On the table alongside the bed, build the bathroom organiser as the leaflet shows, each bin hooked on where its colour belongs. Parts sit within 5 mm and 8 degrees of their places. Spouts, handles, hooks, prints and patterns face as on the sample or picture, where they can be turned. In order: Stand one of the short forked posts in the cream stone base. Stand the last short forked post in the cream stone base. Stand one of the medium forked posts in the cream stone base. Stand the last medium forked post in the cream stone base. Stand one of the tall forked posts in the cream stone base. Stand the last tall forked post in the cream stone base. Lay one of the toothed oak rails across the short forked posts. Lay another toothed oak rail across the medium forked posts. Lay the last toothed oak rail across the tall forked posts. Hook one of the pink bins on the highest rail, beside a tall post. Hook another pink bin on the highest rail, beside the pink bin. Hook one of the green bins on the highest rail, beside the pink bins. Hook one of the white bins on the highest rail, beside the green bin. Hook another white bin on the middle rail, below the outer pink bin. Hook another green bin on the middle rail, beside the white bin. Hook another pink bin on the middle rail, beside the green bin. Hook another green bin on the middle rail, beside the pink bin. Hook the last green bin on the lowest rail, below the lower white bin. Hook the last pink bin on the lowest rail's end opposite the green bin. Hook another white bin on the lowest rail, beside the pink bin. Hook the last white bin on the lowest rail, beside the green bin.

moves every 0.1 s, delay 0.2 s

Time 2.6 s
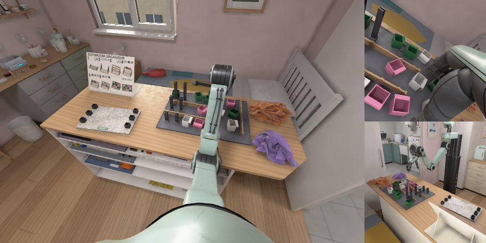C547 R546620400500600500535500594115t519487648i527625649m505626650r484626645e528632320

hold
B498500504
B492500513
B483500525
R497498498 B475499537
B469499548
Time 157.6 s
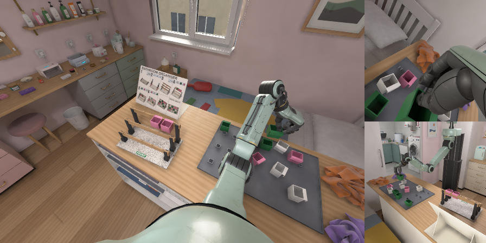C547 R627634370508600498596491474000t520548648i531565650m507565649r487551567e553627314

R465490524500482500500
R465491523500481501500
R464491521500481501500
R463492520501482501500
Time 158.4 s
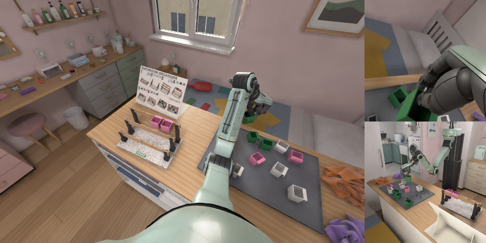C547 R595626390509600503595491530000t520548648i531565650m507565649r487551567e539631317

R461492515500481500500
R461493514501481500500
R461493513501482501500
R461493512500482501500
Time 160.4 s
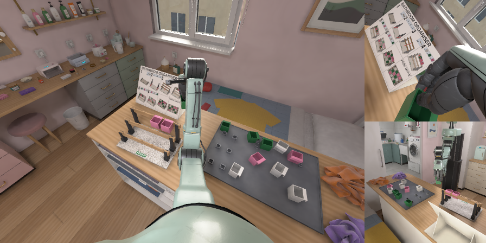C547 R506613409499600509485491598000t520548648i531565650m507565649r487551567e513629325

R460498495500481501500
R460499494500481501500
R460501493500482501500
R461501493500482500500
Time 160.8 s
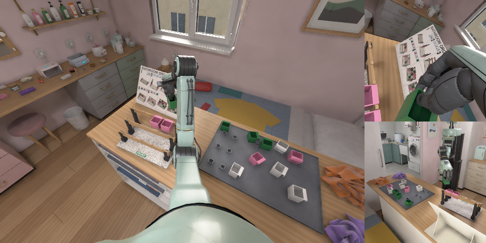C547 R488612407497600508457491590000t520548648i531565650m507565649r487551567e508627326

R461503492500482500500
R461505492500482501500
R460510492500482501500
R459515493500481501500
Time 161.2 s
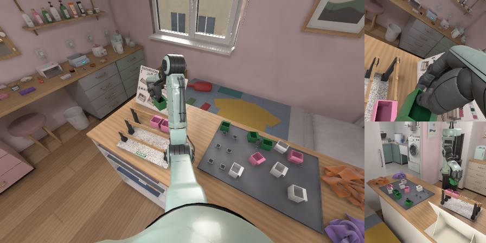C547 R470613403495600507434491575000t520548648i531565650m507565649r487551567e502625327

R463525497500483500500
R469536504500488500500
R478544509500493501500
R488544513500497501500
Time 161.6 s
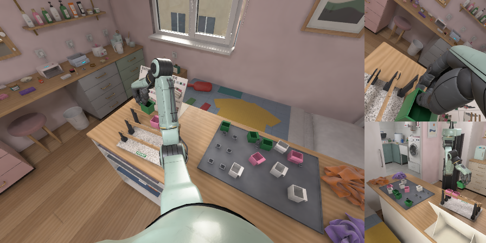C547 R452620401493600505416491554000t520548648i531565650m507565649r487551567e495626326

R494536511t500512496m500493497r500501500
R499523506
R501512501
hold
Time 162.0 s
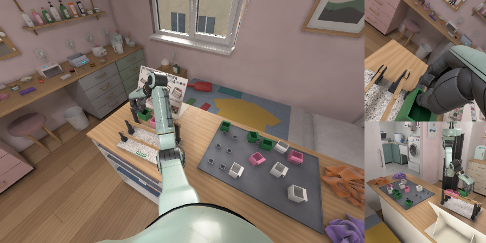C547 R445638405492600504412491547000t520548648i531565650m508565649r487551567e493630322

R501500500501500500500
hold
hold
R500502501499498499500
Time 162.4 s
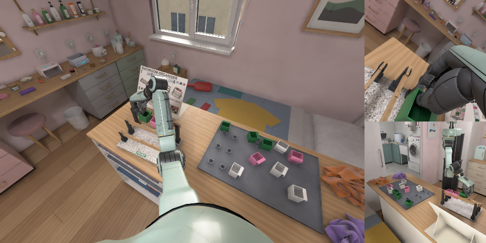C547 R445641406492600505413491548000t519547648i531565650m508564649r487552567e494631321

R500505502499496498500
R501506503499495498500
R502507504499495498500
R502507503
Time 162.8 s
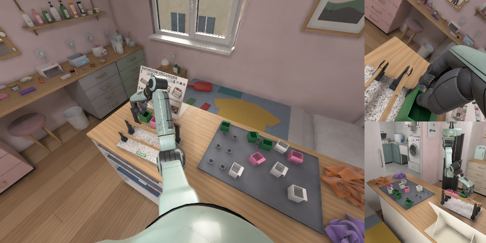C547 R445642406493600504411492545000t519547648i531565650m508564649r487552567e494630322

R501507502
R500508500
R500508499
R500507499
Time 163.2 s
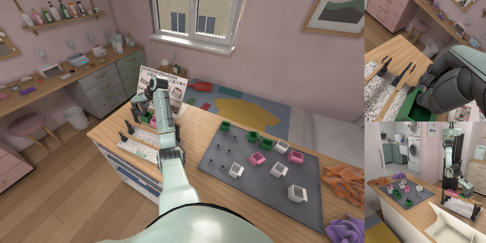C547 R446646407495600502409495541000t519547648i531565650m508564649r487552567e494629323

R500505499
R500503499
hold
hold
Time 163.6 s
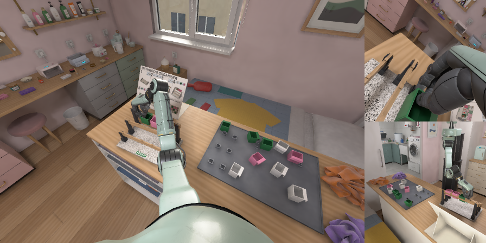C547 R446649407495600502409494541000t519547648i531565650m508564649r487552567e494630322

Rt500506498i499497499m500496498
Rt500501500i500499500m500499500
Rt500499500i500501500m500501500
hold
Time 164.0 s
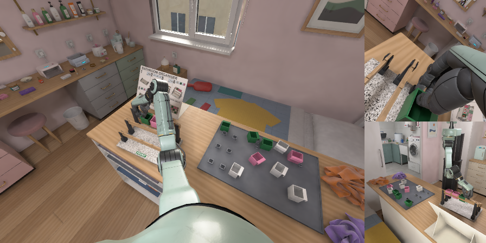C547 R446649407495600503409494541000t519547648i531565650m508564649r487552567e494630322

Rt500499500i500501500m500501500
Ri500502500m500501500
Rt500495500i500505500m500506500r500500501
Rt500495500i500505500m500506500r500498505
Rr500499506
Rr500499506
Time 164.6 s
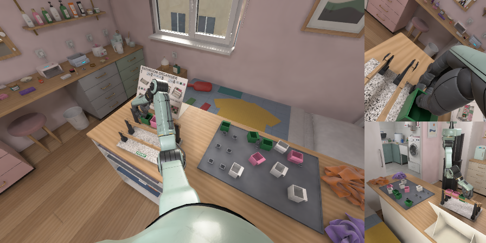C547 R446649407495600502409494541005t519544649i531568650m508567650r487552567e494630322

Rr500499506
Rr500498505
Rr500498505
hold
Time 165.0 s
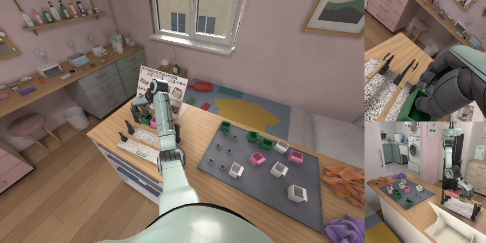C547 R446649407495600502409494541013t519540649i531572650m508572650r487550575e494630322

hold
R500498500
R500491500e500491500
R500482500e500482500
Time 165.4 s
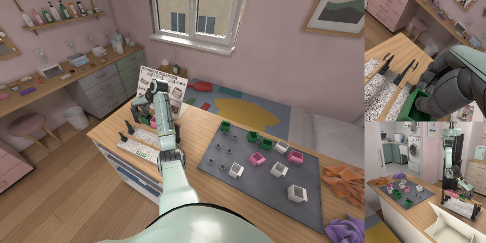C547 R446649407495600502409494541013t519540649i531572650m508572650r487548580e494630322

R500476500e500477501
R500476499e500478501
R500477500e500478501
R500482500e500480499
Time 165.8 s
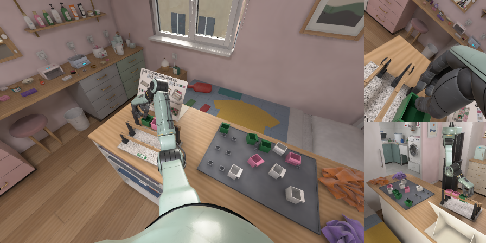C547 R446648407495600503409494541013t519540649i531572650m508572650r487548580e494630322

R500489500e500485498
hold
hold
hold
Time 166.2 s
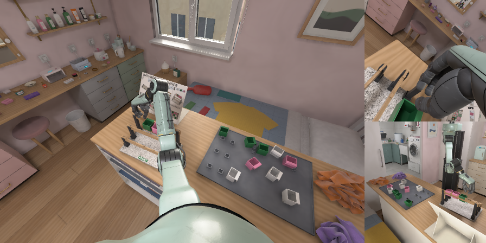C547 R446649407495600503409494541013t519540649i531572650m508572650r487548580e494630322

hold
hold
R510499502500504500500i500501500m500501500
R520499505500509500500
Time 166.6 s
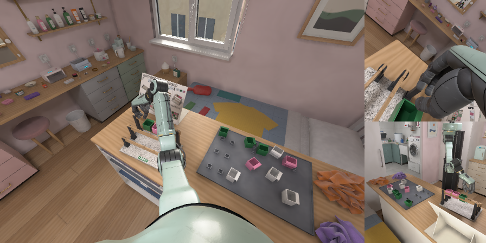C547 R446649407495600502409494541013t519540649i531572650m508572650r487548580e494630321

R530501508500514500500
R536504509500517500500
R539506508500518500500
R539505508500519500500
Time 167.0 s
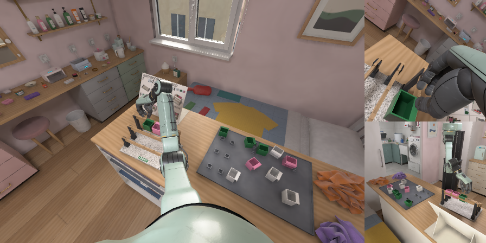C547 R454649409495600503415494552014t519540649i531573650m508573650r487548580e497633320

R538506507500519500500
R539506506501518499500
R540506504501518499500
R539505503500518500500
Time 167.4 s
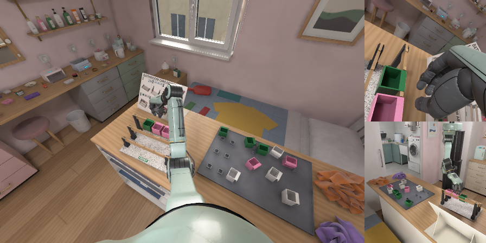C547 R471652413496600504433494574014t519540649i531573650m508573650r487548580e504638316

R539506502500518500500
R538506502500518499500
R538506501500518499500
R538506500500518500500
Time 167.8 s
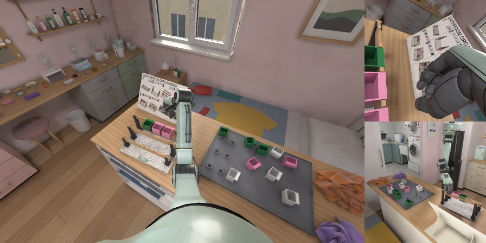C547 R488654414497600506456494590014t519540649i531573650m508573650r487548580e509642312

R539507498500519500500
R539506497500519499500
R538506496500518499500
R537506496500518499500
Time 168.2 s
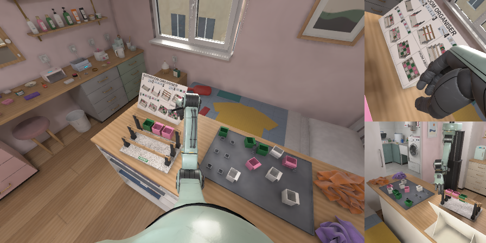C547 R506657414498600506484494598014t519540649i531573650m508573650r487548580e513645308

R538506495500518499500
R538507494500518499500
R538507493500519499500
R536506492500519499500
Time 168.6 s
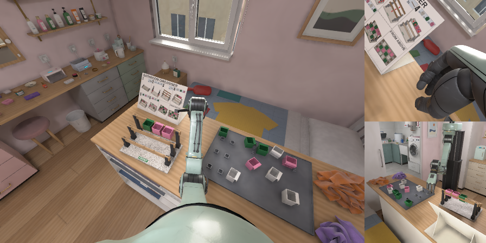C547 R523660412501600506512494599014t519540649i531573650m508573650r487548580e516648304

R536506491500518499500
R536506490500518500500
R536506489500518500500
R536506489500518499500
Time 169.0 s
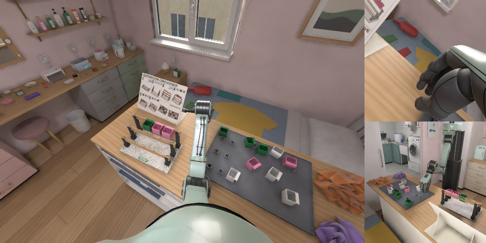C547 R539663409503600506539493592014t519540649i531573650m508573650r487548580e519649301

R535506488500518499500
R535506487500519499500
R534506486500519499500
R534506485500518499500
